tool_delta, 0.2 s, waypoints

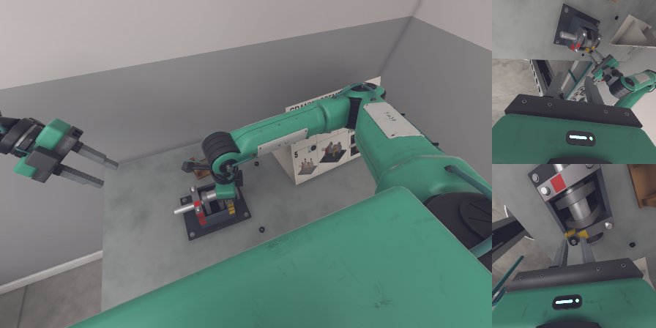R -53 549 279, 0 100 1, -9 -1 100, 25. L -309 369 240, 62 78 -3, 68 -52 52, 44. Base. Head -22 54. Camera 682, 0 81 59, 100 0 0

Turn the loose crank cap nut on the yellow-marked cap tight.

R499500500500500389500 L500500500 B500500500 E500500
